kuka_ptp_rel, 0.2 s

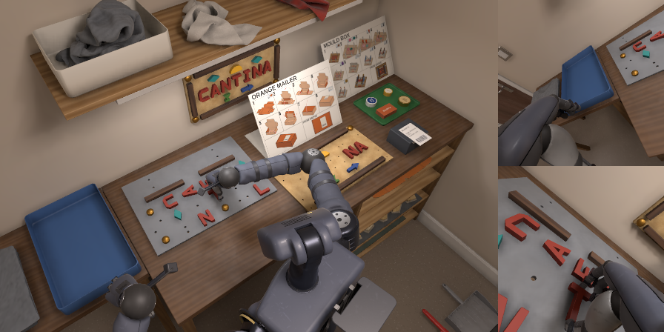R joints 76 43 -77 108 45 -89 77, 580 -182 34, 0 0 -100, 96 -27 0, 33, tips 15 13 124, 15 78 125, 7 44 71, -10 40 63, -21 39 57. L joints 116 82 -68 135 97 -99 53, 360 300 253, 0 0 -100, -100 0 0, 96, tips 15 12 123, 21 -106 124, 4 -106 125, -13 -107 122, -28 -104 102. Torso joints 572. Base. Camera -139 368 1246, 45 -46 -76, -74 -67 -3

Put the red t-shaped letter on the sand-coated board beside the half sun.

R: PTP_REL {A1 1.54, A2 0.93, A3 1.50, A4 1.02, A5 2.06, A6 -1.72, A7 -1.09}
R: GRIP(18.5)
R: SET_middle({middle_x 0.0, middle_y 0.0, middle_z -1.0})
R: SET_ring({ring_x 0.1, ring_y 0.0, ring_z -1.2})
R: SET_little({little_x 0.6, little_y 0.5, little_z -1.6})
